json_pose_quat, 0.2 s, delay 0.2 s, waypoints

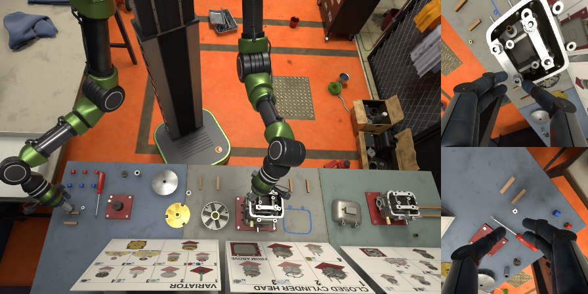R 324 -618 130, 0 0 -100, -94 -33 0, 25, tips 0 -22 145, 12 20 147, -12 20 147. L 629 -5 250, -4 7 -100, 38 -92 -8, 21, tips 0 20 145, 12 -19 146, -12 -18 147. Base. Camera 740 -253 1080, -34 23 -91, 48 88 4
{"right": {"position": [0.324, -0.618, 0.130], "rotation": [0.001, -0.815, 0.579, 0.000], "gripper": 0.025, "thumb": [0.000, -0.022, 0.145], "index": [0.012, 0.020, 0.147], "middle": [-0.012, 0.020, 0.147]}, "left": {"position": [0.629, -0.005, 0.250], "rotation": [0.038, -0.980, -0.194, 0.011], "gripper": 0.021, "thumb": [0.000, 0.020, 0.145], "index": [0.012, -0.019, 0.146], "middle": [-0.012, -0.018, 0.147]}, "base": [0.000, 0.000, 0.000]}

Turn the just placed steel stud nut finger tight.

{"right": {"rotation": [0.000, -0.815, 0.580, -0.002], "thumb": [0.000, -0.022, 0.146], "index": [0.012, 0.021, 0.147], "middle": [-0.012, 0.021, 0.147]}, "left": {"position": [0.630, -0.005, 0.249], "rotation": [0.043, -0.971, -0.235, 0.013], "index": [0.012, -0.019, 0.147]}}
